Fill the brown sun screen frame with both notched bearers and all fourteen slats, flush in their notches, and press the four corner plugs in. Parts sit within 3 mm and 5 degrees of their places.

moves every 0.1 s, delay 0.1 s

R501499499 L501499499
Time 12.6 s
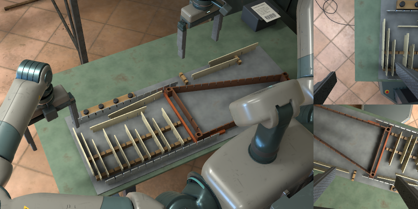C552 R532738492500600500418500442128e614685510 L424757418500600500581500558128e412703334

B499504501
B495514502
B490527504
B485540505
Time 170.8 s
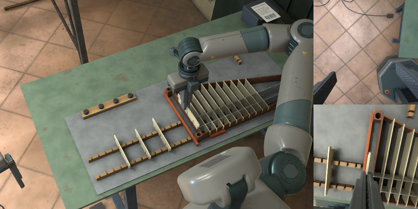C552 R524788470499600500590501544002e609714476 L393757367500600500578500562128e385703283

R569499532e559519476
R568499531e556519474
R568499531
R568499532
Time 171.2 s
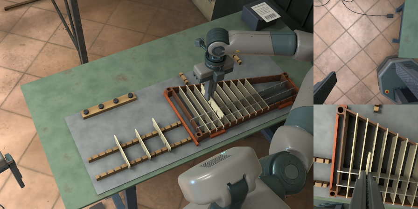C552 R548788482499600500590501544002e630720468 L393757367500600500578500562128e385703283

R568499532
R568499532
R568499532
R568500531
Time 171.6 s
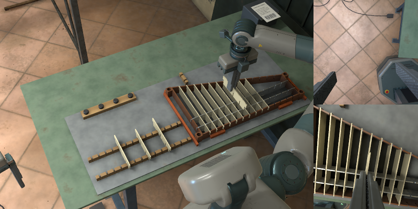C552 R569788493499600500590501544002e645728459 L393757367500600500578500562128e385702283

R567502531
R564505529
R555512525
R543518519
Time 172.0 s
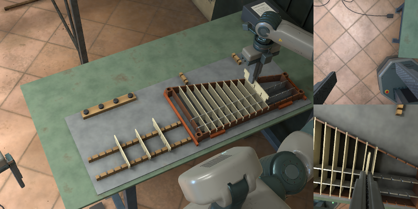C552 R589790503499600499590501544002e655734451 L393757367500600500578500562128e385702283

R527521512
R514519506
R505513502
hold
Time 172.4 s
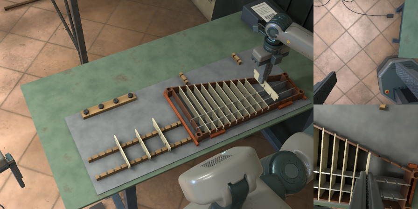C552 R598796507499600500590501544002e658737447 L393757367500600500578500562128e385702283

hold
hold
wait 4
R499498498
hold
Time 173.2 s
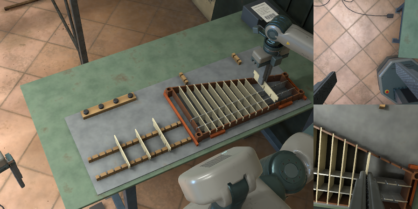C552 R598797507500600500590500544002e659737447 L393757367500600500578500562128e385702283

hold
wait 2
R499500499
R499501499
R499503499
